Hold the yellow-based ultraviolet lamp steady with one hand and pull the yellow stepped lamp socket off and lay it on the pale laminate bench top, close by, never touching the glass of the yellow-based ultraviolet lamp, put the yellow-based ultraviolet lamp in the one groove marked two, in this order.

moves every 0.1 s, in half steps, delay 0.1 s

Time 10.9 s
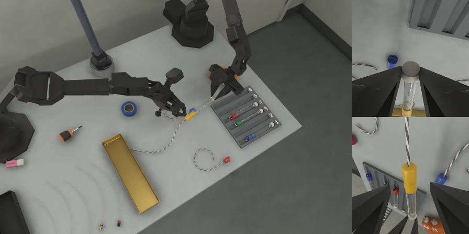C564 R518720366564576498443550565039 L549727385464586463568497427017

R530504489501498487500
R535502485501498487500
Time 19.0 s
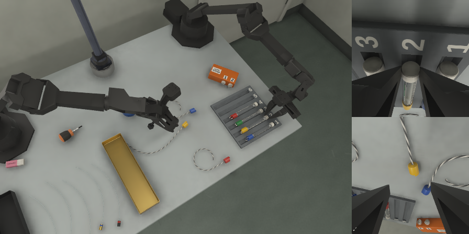C564 R510724358551584518437522574040 L607743373454583469554498416017

L497486493495502498510
hold
hold
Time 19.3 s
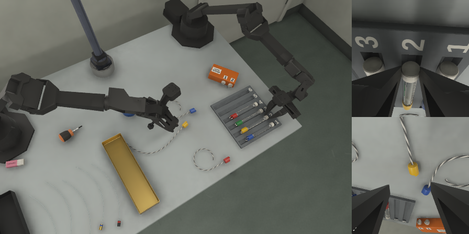C564 R510724358551584518437522574040 L607743373454583469554498416019

L497482493497500499500
L504462494495500498500
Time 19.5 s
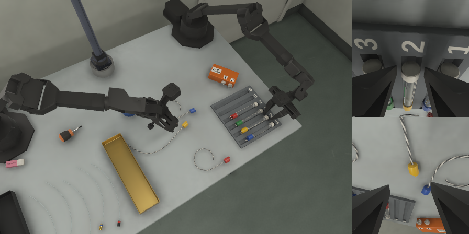C564 R510724358551584518437522574040 L607744373454583469553497415027

L516426496494498496500
L528396500491498493500
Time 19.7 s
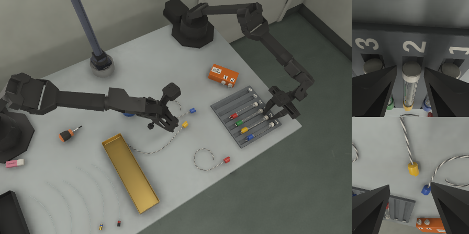C564 R510724358551584518437522574040 L606744374454583469553498415027

L536376506
L544368514491498493500
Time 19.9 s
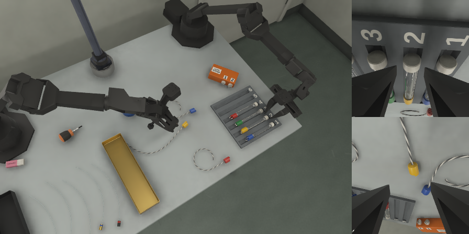C564 R510724358551584518437522574040 L607740374454583469553499415027

L544366520493498494500
L538376522495498498500
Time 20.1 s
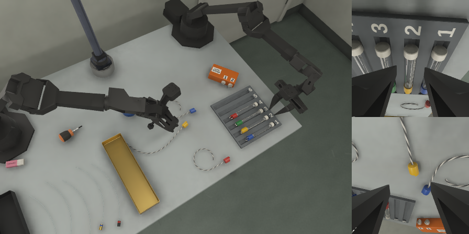C564 R510724358551584518437522574040 L610732375454583469554498416027

R504448494 L530396517
L521424511
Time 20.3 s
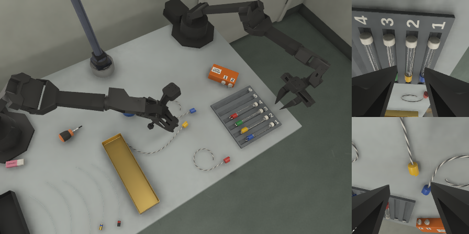C564 R510723358551584518437522574040 L613724377455583468554497416027

L515446505
L509458501
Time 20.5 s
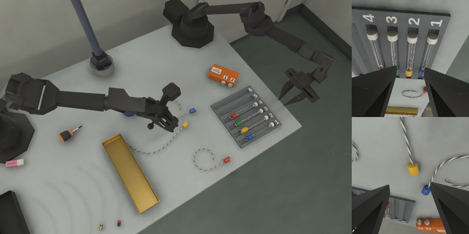C564 R510724358551584518437522574040 L614720378454583468554498416027

hold
hold
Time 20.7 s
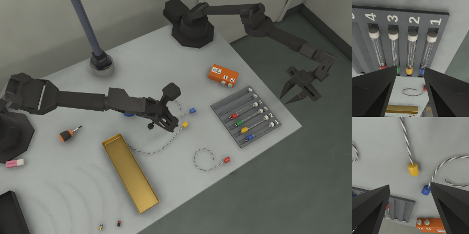C564 R510724358551584518437522574040 L614718378454583468554498416027

hold
hold
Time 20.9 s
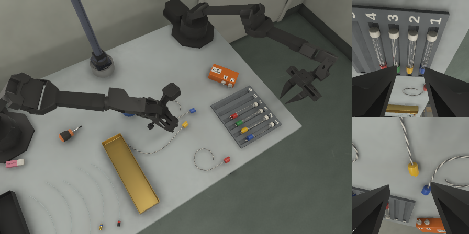C564 R510724358551584518437522574040 L614718378454583469554498416027

hold
hold
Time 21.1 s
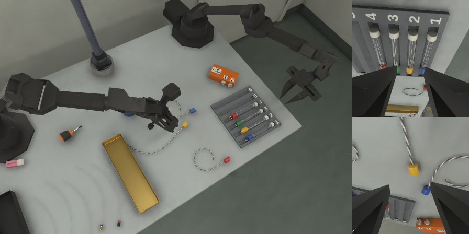C564 R510724358551584518437522574040 L614718378454583469554498416027

hold
hold
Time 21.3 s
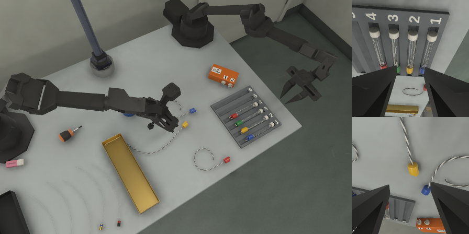C564 R510724358551584518437522574040 L614718378454583469554498416027

hold
hold
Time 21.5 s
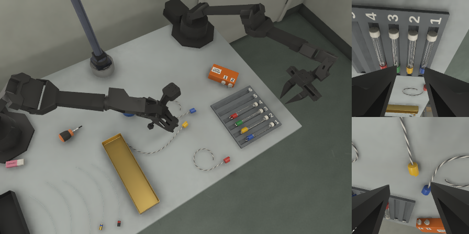C564 R510724358551584518437522574040 L614718378454583469554498416027

done
